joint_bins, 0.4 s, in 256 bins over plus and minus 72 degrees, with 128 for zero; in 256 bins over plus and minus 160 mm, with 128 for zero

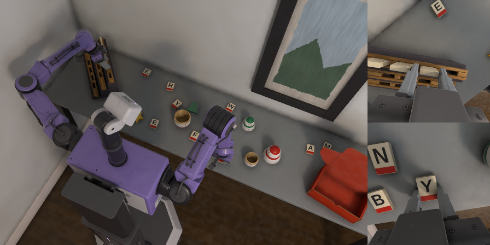R joints 141 7 -12 131 56 -5 -66, 376 -317 14, 12 0 -99, -2 -100 0, 35. L joints 105 71 72 87 -49 -85 -11, 562 403 152, 21 -25 -95, -75 -66 1, 42. Torso joints 675. Base. Camera -309 -397 1595, 44 18 -88, 41 -91 2

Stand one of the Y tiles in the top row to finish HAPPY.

136 111 130 130 133 115 142 0 136 124 127 130 131 119 147 114 128 128 128 128
